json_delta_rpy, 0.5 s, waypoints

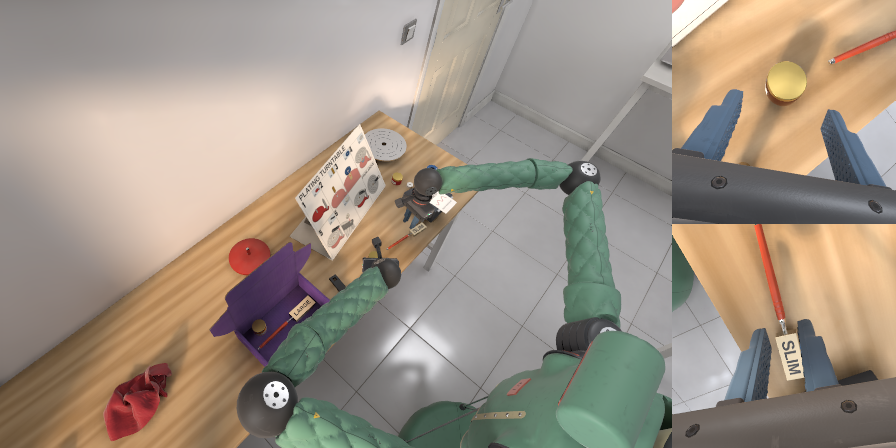R 705 -326 100, 2 12 -99, 98 -19 0, 24. L 693 -125 87, 43 -46 -78, -73 -68 0, 66. Base. Camera 385 471 1249, 36 -43 -82, -73 -68 4

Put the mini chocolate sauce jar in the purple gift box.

{"right": {"position": {"x": -0.1, "y": -0.4, "z": 0.0}}, "left": {"position": {"x": 34.3, "y": -36.9, "z": -65.9}}, "base": {"forward": 0.0, "left": 0.1, "turn_left": 0.0}}
